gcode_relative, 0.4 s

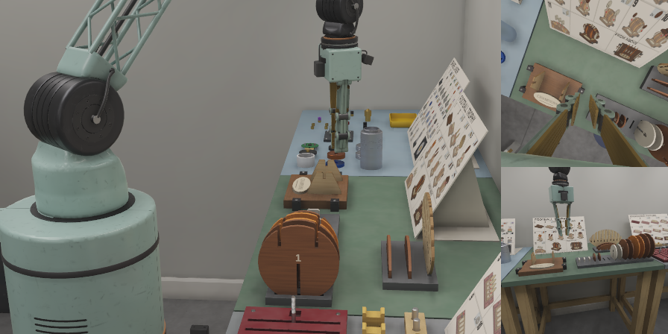R 593 -474 174, 1 0 -100, -96 -27 -1, 26. Base. Camera -1321 -517 700, 95 13 -29, 13 -99 -3

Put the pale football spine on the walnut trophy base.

G91 G1 X-72.2 Y-41.0 Z18.5 A0.0 B0.1 C15.6 S26.0
